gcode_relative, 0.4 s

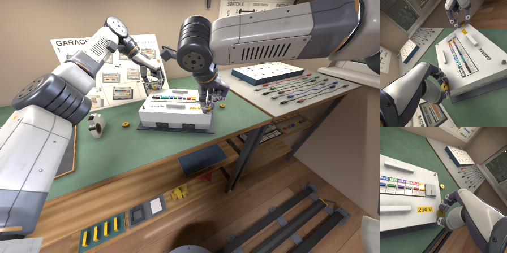R 509 -77 97, 0 0 -100, 78 -62 0, 19, tips 15 29 124, 24 63 125, 6 63 125, -10 43 56, -22 42 51. L 685 137 96, 0 -1 -100, -3 100 -1, 19, tips 14 -29 124, 24 -63 125, 6 -63 125, -10 -43 56, -22 -42 51. Base. Head -2 41. Camera 134 -2 336, 75 -3 -66, -4 -100 0

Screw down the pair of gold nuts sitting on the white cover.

T1 G91 G1 X0.5 Y0.4 Z-0.7 A0.1 B0.0 C27.5 S25.7
T1 M100 (thumb) 0.3 -6.2 0.8
T1 M100 (index) 0.5 4.9 0.6
T1 M100 (middle) 0.0 6.1 0.7
T2 G91 G1 X0.1 Y-0.2 Z0.3 A0.1 B0.0 C27.8 S24.6
T2 M100 (thumb) 0.4 6.2 1.1
T2 M100 (index) -0.4 -4.6 0.4
T2 M100 (middle) 0.0 -4.7 0.6
